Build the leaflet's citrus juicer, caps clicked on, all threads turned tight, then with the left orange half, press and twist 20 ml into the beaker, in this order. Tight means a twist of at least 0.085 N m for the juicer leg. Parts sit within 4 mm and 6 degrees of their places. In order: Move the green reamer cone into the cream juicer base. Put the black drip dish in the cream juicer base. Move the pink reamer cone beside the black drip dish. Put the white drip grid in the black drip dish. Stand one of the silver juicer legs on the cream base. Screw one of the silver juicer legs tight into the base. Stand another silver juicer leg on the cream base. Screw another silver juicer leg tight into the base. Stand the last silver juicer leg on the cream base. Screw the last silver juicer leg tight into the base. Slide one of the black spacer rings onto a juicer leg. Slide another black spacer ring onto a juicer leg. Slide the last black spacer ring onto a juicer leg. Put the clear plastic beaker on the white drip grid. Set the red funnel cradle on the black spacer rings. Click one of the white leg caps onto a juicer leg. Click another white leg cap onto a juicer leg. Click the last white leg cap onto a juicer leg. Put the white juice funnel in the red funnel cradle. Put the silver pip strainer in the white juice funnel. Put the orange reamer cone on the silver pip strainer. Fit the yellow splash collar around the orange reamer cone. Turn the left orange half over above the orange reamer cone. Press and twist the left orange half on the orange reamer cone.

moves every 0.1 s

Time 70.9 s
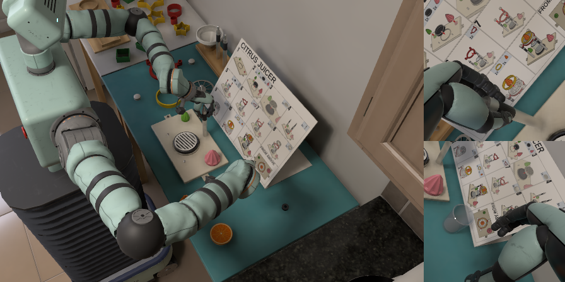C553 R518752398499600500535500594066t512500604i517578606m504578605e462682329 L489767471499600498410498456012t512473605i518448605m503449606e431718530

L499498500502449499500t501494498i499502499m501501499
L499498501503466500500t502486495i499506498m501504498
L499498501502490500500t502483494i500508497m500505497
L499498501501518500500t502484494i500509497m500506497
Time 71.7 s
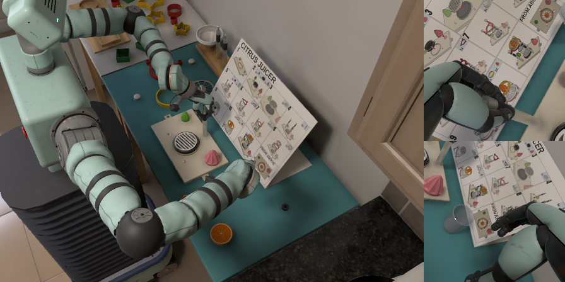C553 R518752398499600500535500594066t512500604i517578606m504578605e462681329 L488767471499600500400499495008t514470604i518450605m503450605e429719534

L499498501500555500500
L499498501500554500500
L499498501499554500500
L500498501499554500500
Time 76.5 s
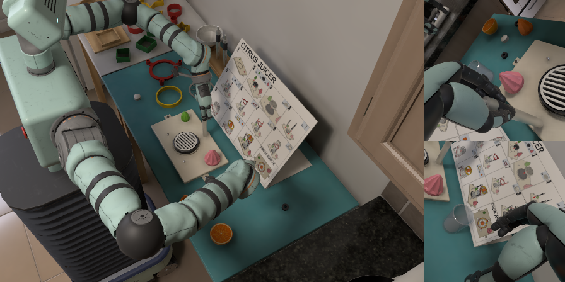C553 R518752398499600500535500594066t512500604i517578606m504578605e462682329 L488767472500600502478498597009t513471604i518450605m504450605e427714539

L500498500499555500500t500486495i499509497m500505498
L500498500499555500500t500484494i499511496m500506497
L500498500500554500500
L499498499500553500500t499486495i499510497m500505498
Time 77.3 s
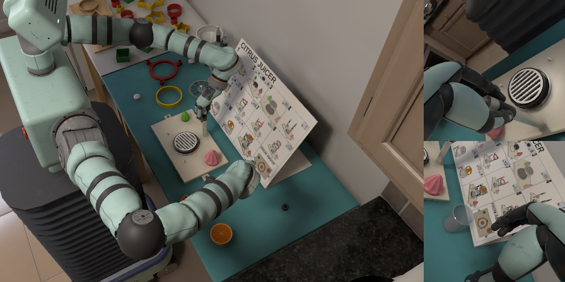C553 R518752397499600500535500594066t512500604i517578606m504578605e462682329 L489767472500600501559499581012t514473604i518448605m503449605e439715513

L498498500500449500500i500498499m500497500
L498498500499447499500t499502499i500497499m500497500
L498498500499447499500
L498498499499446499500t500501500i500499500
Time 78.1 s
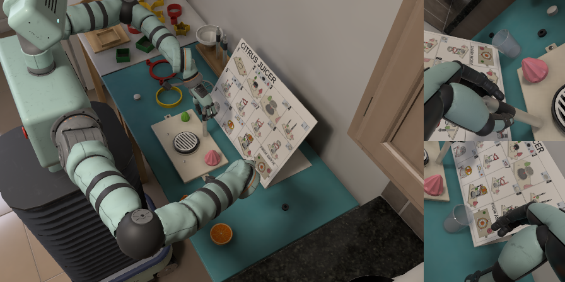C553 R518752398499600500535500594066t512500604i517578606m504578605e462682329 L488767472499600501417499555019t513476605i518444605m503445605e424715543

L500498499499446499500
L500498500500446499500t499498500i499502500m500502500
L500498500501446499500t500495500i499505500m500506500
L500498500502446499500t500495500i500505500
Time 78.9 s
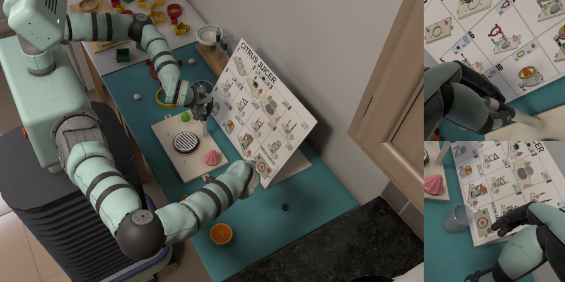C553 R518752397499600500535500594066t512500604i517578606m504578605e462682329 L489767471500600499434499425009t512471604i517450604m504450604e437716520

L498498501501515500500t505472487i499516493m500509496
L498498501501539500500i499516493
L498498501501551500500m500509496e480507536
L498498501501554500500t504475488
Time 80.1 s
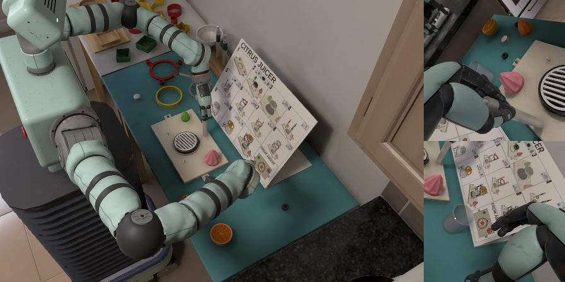C553 R518752398499600500535500594066t512500604i517578606m504578605e462682329 L488767472500600501478499598008t514471604i518450605m504450605e426717539

L500498500499554500500t499483494i499510496m500505498
L500498500500554500500t499483493i499511496m500506498
L499498500500555500500
L499498499500553500500t499486494i500510496m501505498
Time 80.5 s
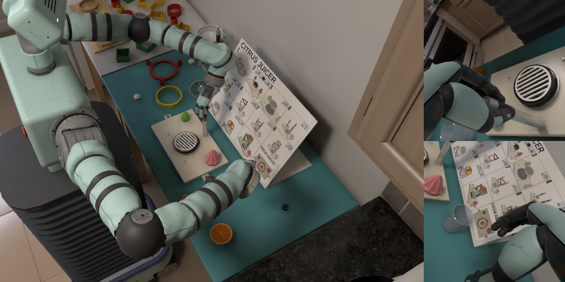C553 R518752398499600500535500594066t512500604i517578606m504578605e462682329 L489767472500600500556500583008t514470604i517450605m503450605e436716520

L499497499500537500500t499494498i500504499m500502499
Lt500501500i500499500m500499500
L498498499500487500500t500501500
L498498499500462500500t500501500i500498500m500498500
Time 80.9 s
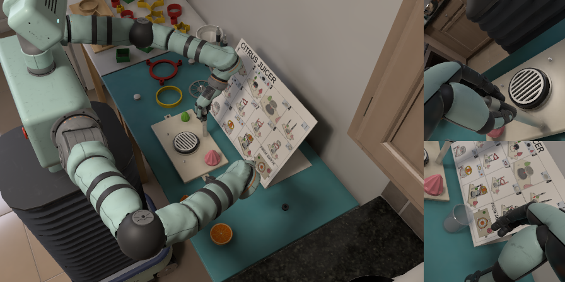C553 R518752397499600500535500594066t512500604i517578606m504578605e462682329 L489767472500600500559500581012t514473604i518448605m503449605e439715513

L498498500500450500500t499501500i500498500m500497500
L498498501500447499500t500501500i500497500m500497500e476507551
L498498500499446499500
L498499499499446499500t500502500i500499500
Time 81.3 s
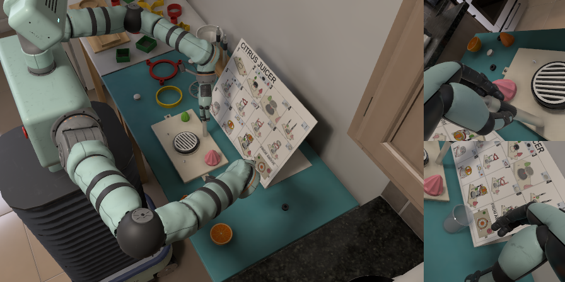C553 R518752398499600500535500594066t512500604i517578606m504578605e462682329 L489767472500600502482498598016t514474604i518445605m503446605e429717535

L499499499499446500500t499502500m500499500
L499498500499447499500t499502500m500499500
L498498499499447499500i500499500m500499500
L498499499499447499500
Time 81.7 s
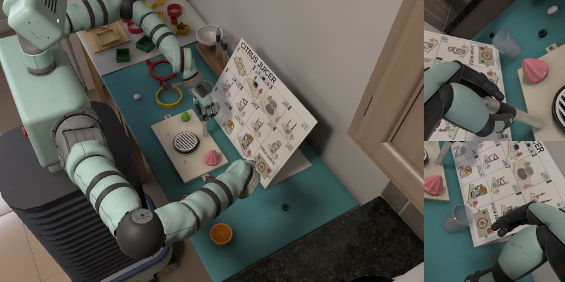C553 R518752398499600500535500594066t512500604i517578606m504578605e462682329 L488767472499600501417499555019t513476604i518445605m503445605e425711543

L500499500499446499500
L500498500500446499500t499499500i500501500m500501500
L500498500501446499500t499496500i500504500m500504500
L500498500502446500500
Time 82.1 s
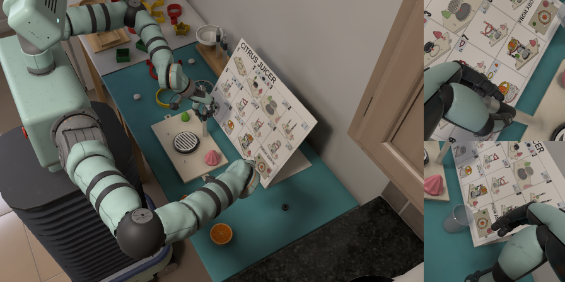C553 R518752398499600500535500594066t512500604i517578606m504578605e462682329 L489767472499600499403499477015t512474604i518447605m503447605e430713535

L500498500502446500500t500496500i500504500m500504500
L500498501502447500500t501499500i500501500m501500500
L499498501502464499500t502489496i499507497m500503498
Lt503477491i499514495m500507497
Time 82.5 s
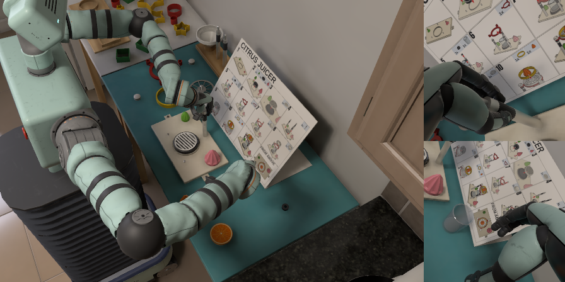C553 R518752397499600500535500594066t512500604i517578606m504578605e462681329 L489767471501600499434500425010t512472604i517450604m503449605e438711520

Lt504472486i499517492m500510495
Lm501509496
Lt503473487i499517492m501510496
Lt502475488i500516493m501509496
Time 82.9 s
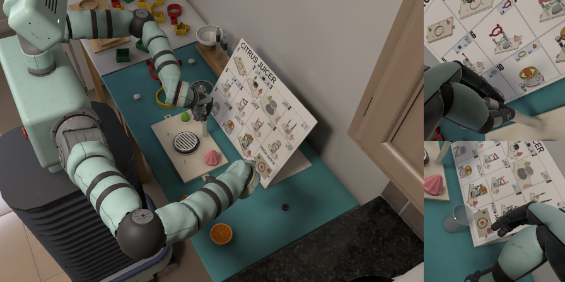C553 R518752397499600500535500594066t512500604i517578606m504578605e462681329 L489767471501600500434500425008t513471604i514450604m503450604e438711519

L498498501500501501500t502476490i501515494m501508497
L498498501500518501500t501478491i502514495m501507498
L498498501500539500500t500481492i501512495m500506497
L498499501500551500500t499483493i501511496m500506497e480510538
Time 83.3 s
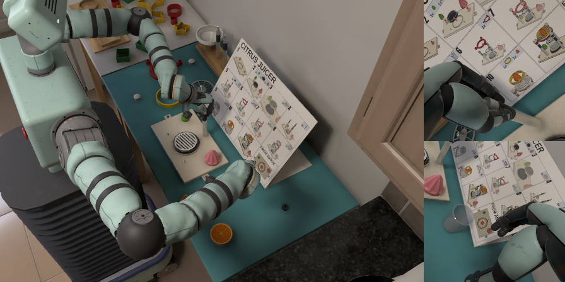C553 R518752398499600500535500594066t512500604i517578606m504578605e462681329 L489767471500600500411499454008t514470604i516450605m503450605e435714526

L498499501500554500500t499486495i501509497m500505498
L498498501500554500500t498487495m501504498
L499498501500554500500t498488495i500508497
L499499501499554500500t498488496
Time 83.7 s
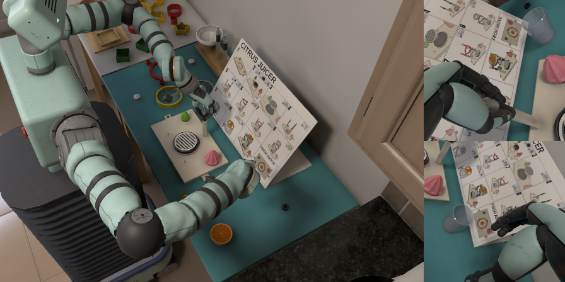C553 R518752398499600500535500594066t512500604i517578606m504578605e462682329 L488767471499600501406498534008t513471604i518451604m504450605e427714539

L498499502499554500500t499486495m500505498
L499498502499554499500t500481493i499510496m500507497
L500498502499553500500t501481492i499511496
L501498502499553500500m501508497
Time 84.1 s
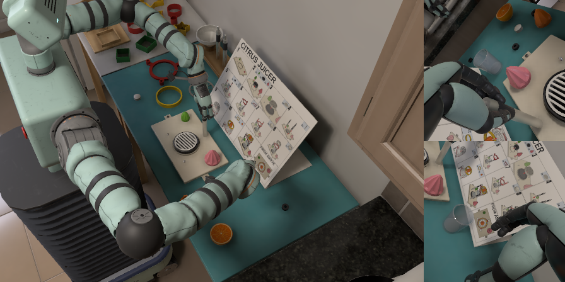C553 R518752398499600500535500594066t512500604i517578606m504578605e462682329 L488767472499600502459498591008t513470604i517451605m503450605e426713541

L501498501499554500500
L500498500499554500500
L500498500499554500500t499483493m500507497
L500498500499555500500
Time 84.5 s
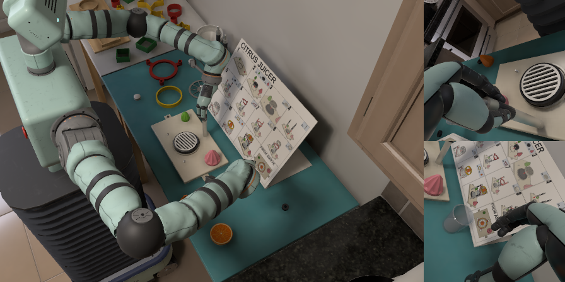C553 R518752398499600500535500594066t512500604i517578606m504578605e462682329 L488767472500600500538500592008t513470604i517450605m503450605e434716527

L500498499500553500500t498486495i500509497m500506498
L500498499501537500500t499494498i500504499m501502499
Lt500501500i499500500m501500500
L498498499501486500500t500501500i499499500m500499500e495507512
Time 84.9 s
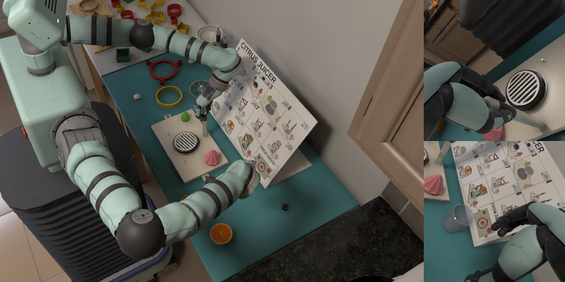C553 R518752397499600500535500594066t512500604i517578606m504578605e462681329 L489767472500600500571500571011t514473604i517449605m504449605e440713509

L498498499500461500500t499501500i500498500m500498500
L498498500500449499500t499501500i500498500m500497500
L498499501499447499500t500502500i500498500m500497500
L498498500499446499500
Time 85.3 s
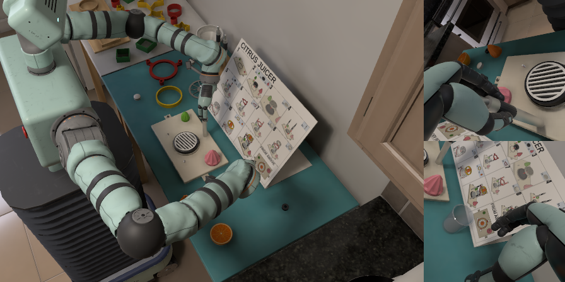C553 R518752398499600500535500594066t512500604i517578606m504578605e462682329 L489767472500600502503498600016t513475604i517446605m504446605e431719529

L498498499499446500500
L499498499499446499500m500499500
L499499499499447499500t499501500i500499500
L498499499499447499500m500499500
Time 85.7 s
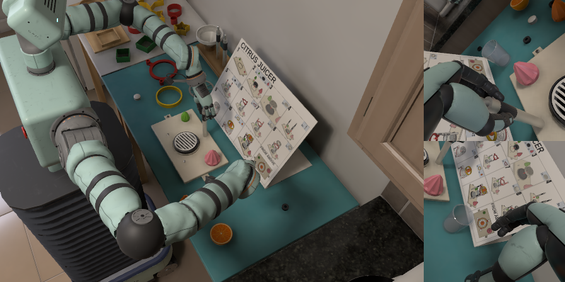C553 R518752398499600500535500594066t512500604i517578606m504578605e462682329 L489767472499600501430498571018t513476604i517446605m504445605e424716542

L498499500499446499500
L500498500499446499500t500501500i500499500
L500498500500446499500t500499500i500502500m500501500
L500498500501446499500t500496500i500505500m500505500
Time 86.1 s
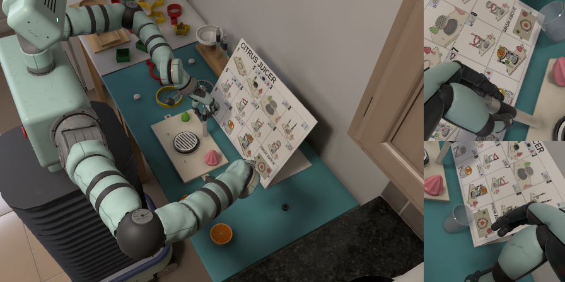C553 R518752398499600500535500594066t512500604i517578606m504578605e462682329 L489767472499600499400499497018t513476604i517446605m504445605e427717538

L500498500501446499500
L500498500501446500500t500496500m500504500
L499499500501447500500t501492498i500505498m500502499e522491458
L499498500502464499500t503481493i500512495m500505497
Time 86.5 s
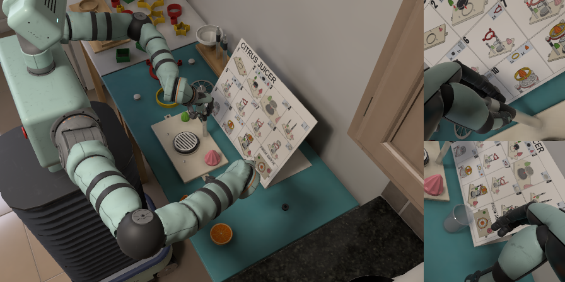C553 R518752397499600500535500594066t512500604i517578606m504578605e462681329 L489767471500600498430499428010t512472604i518450605m504449605e435716522

L499498501502488500500t504475489i499516493m500507496
L498498501501516500500t504477490i499514494
L498498501501539500500t504477490i499515494m500508497
L498498502501550500500t503478491
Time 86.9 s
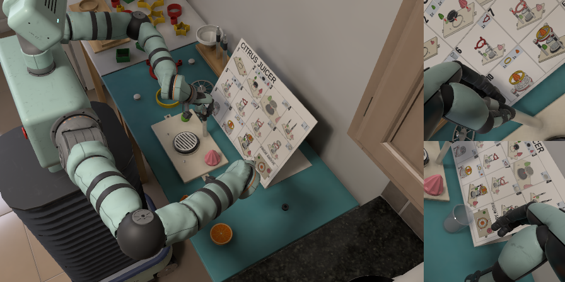C553 R518752398499600500535500594066t512500604i517578606m504578605e462681329 L489767471500600500411500454008t513471604i517451605m503450604e434718525

L498498501500554500500t502479491i500514494m501507497
L499498501500555500500t501482493i500513495m501505498
L499498501500555500500t500485494i499511496m501504498
L498498501500555500500t500486495i498509497
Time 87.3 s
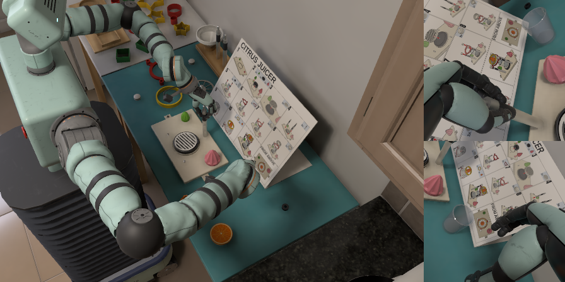C553 R518752398499600500535500594066t512500604i517578606m504578605e462682329 L488767471499600501406499534008t514471604i518451605m503450605e425718539

L499498501499554500500t499488496i498508497m500503499
L499498501499553500500t499489496i499508497
L500498502499553499500t499490496
L500498502499554499500i500507497
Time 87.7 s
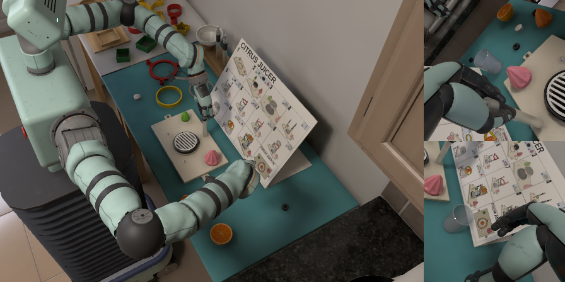C553 R518752398499600500535500594066t512500604i517578606m504578605e462682329 L488767472500600501459499591009t514471604i518451605m503450605e425716541

L500498501499555500500t499488496i500508497
L500498500499555501500t499486495i499510496m501504498
L500498500499554500500t500484494i499512496m501505498
L500497500500554500500
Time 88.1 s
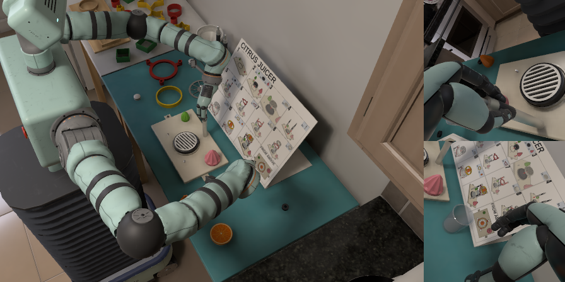C553 R518752398499600500535500594066t512500604i517578606m504578605e462681329 L488767472500600500538500592008t514471604i518451605m503450605e433717526

L499497500500553500500t499486495i499510496
L499498499500537500500t500494498i499504498m500502499
Lt500501500i500499500m500500499
L498497500501487499500i500499500m500499500
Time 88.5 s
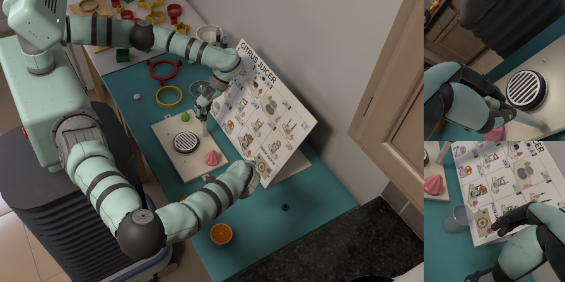C553 R518752397499600500535500594066t512500604i517578606m504578605e462681329 L489767472500600500570500571011t515473604i518449605m503450605e440714509

L498498500501462499500t499502500i500498500m500498500
L498498500500450500500m500497500e479510553
L498498500499446500500t500502500i500498500m500497500
L498499500499446499500i500498500
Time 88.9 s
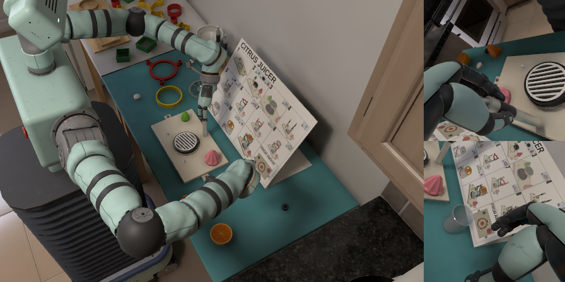C553 R518752398499600500535500594066t512500604i517578606m504578605e462681329 L489767472500600502503498600015t514475604i518447605m503447605e432717530

L499498499499446499500t500501500m500498500
L499498499499446499500
L498498500499446499500t499501500i500499500
L498499499499447499500
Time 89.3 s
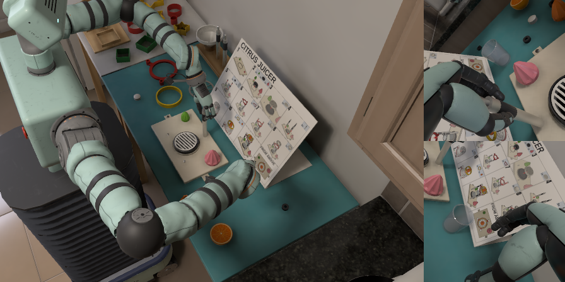C553 R518752398499600500535500594066t512500604i517578606m504578605e462681329 L488767472499600502429498571018t514475604i518446605m503445605e425712542

L499499499499447499500t499502500
L500498499499446499500i499499500
L500498500500446499500t499499500i499501500m500501500
L500498500501446499500t500496500i500505500m500504500
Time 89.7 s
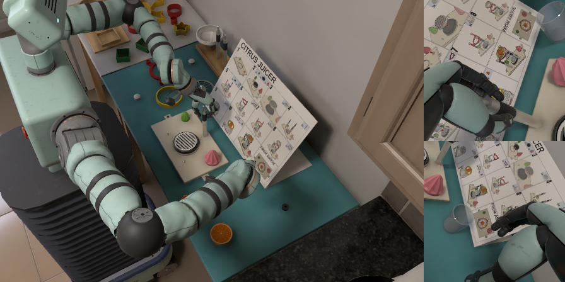C553 R518752398499600500535500594066t512500604i517578606m504578605e462681329 L489767472498600499400498498018t513476604i518446605m503446605e428713538

L500498500501446499500
L500498500502446499500t500497500i500504500m500504500
L499498501502447500500m500499500
L499498501502465500500t501487496i499509497m500503499
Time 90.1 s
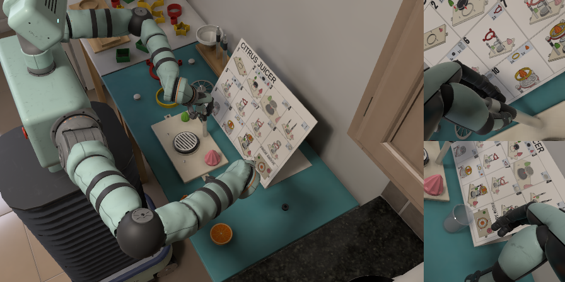C553 R518752397499600500535500594066t512500604i517578606m504578605e462681329 L489767471500600499430499428012t512473604i518450606m503448605e437712522

L499498500502486499500t503476490i499515493m500507497
Lt504473487i499518491m500509496
Lt504476489i499515493
Lt504476489i499516493
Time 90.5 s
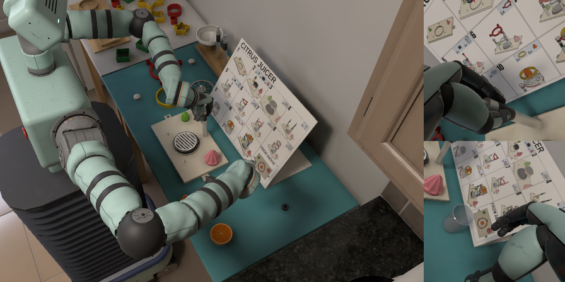C553 R518752398499600500535500594066t512500604i517578606m504578605e462681329 L489767471501600500435500424007t513471603i517452604m503450604e438710519

Lt503477490i500515494m501507497
L498498502500502501500t502480492i501514495m501506498
L497498502500518501500t501482493i502513495m501505498
L498498501500539500500t500485494i499510496m501504498
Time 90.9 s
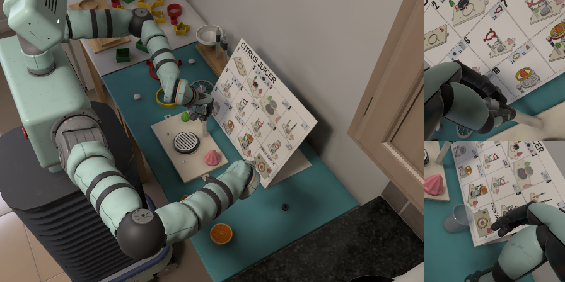C553 R518752397499600500535500594066t512500604i517578606m504578605e462681329 L489767471500600500421500438007t514471604i519453605m503450605e437712521

L498498501500551500500t500488496i498508497
L498499502500554500500t500490497i499506498m501504499e478505537
L498499502500554500500m501503499
L498498502500554500500
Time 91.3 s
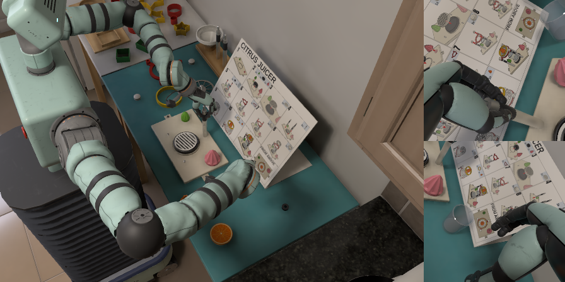C553 R518752398499600500535500594066t512500604i517578606m504578605e462681329 L488767471499600501401499513008t514471604i518452605m504450605e428714537

L498499502499555500500t499490497i499506498
L499499502499555500500
L500499502499554500500
L500499502499553499500i499507497
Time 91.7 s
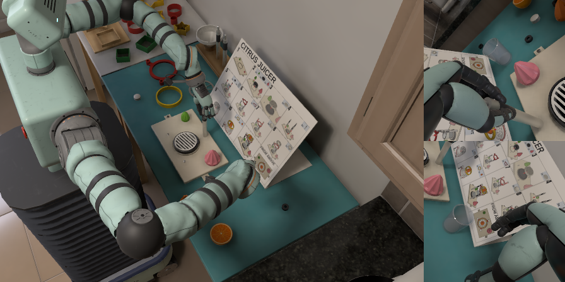C553 R518752398499600500535500594066t512500604i517578606m504578605e462681329 L488767472499600502442498581008t516471604i518451605m504450605e425711542

L500498501499553499500
L500498501499554500500t495491497
L500498501499555501500
L500498501499555500500t491492497i499508497m500503499
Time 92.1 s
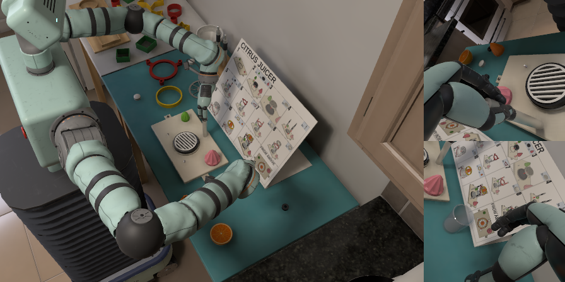C553 R517752398499600500535500594066t512500604i517578606m504578605e462681329 L488767472500600501519499598004t519468603i518452605m504450605e431716531

L501498501499554500500
L501498500500553500500t492496498i500506498
L501498499500537500500t496500500i500502499m500502499
Lt499503501i500499500m501500500
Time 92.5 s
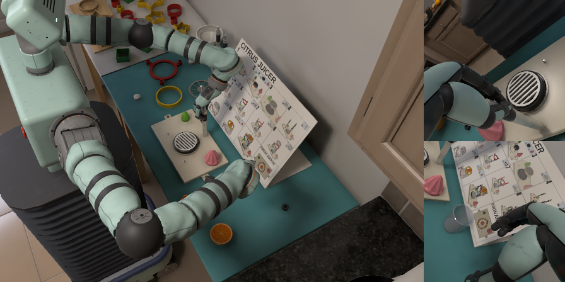C553 R517752398499600500535500594066t512500604i517578606m504578605e462682329 L488767472500600499572501569001t521465602i518452604m504450605e440714510

L501497499501487500500t498505501i500498500m500498500e495507512
L500498500501462499500t497505501i500498500m500497500
L499498500500449499500t496506501i500498500m500497500
L499498500499446499500t496505501i500497500m500497500
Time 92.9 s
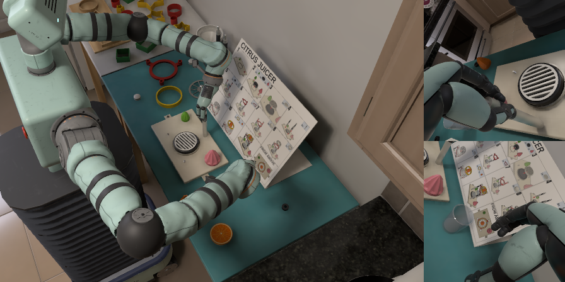C553 R518752398499600500535500594066t512500604i517578606m504578605e462681329 L489767472500600502524498597010t520470603i518448605m504447605e434718524

L499498500499446499500t497504501
L499498499499446499500t498503500i500498500
L499498499499446499500t500501500
L498498499498446499500i499500500
